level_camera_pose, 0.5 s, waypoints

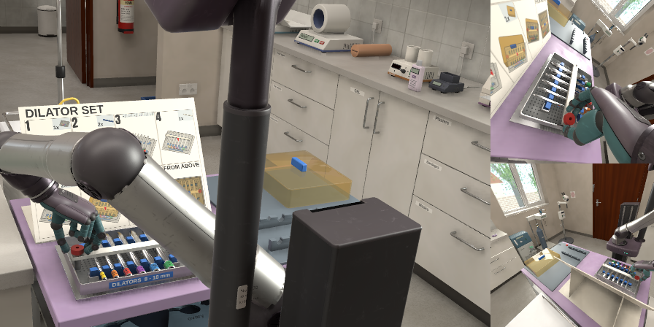R -284 621 1066, 0 100 0, 97 0 25, 27, tips 15 26 124, 24 67 126, 6 68 125, -10 43 56, -22 42 51. Base. Camera 679, 3 36 93, 100 -8 0
R429655517500600500597500525027t500500500i500500500m500500500r500500500l500500500 B500500500

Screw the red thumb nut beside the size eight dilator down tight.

R429655515500600500513500599035t500497500i500504500m500504500r500498509l500498506
